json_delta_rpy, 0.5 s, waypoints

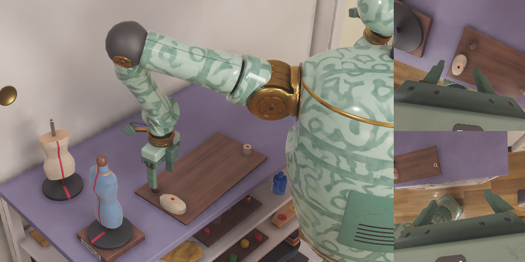R 412 18 323, 21 32 -92, 84 -54 0, 110. L 165 507 110, 1 3 -100, 90 -44 0, 69. Base. Camera -1026 291 1173, 79 8 -60, 10 -99 0

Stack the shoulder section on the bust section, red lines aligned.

{"right": {"position": {"x": 0.5, "y": 0.0, "z": 0.6}, "rotation": {"roll": 0.1, "pitch": 0.0, "yaw": 0.0}}, "left": {"position": {"x": -7.0, "y": -30.3, "z": -36.2}, "rotation": {"roll": -1.8, "pitch": 0.8, "yaw": -6.4}}, "base": {"forward": 0.0, "left": 0.2, "turn_left": 0.0}}
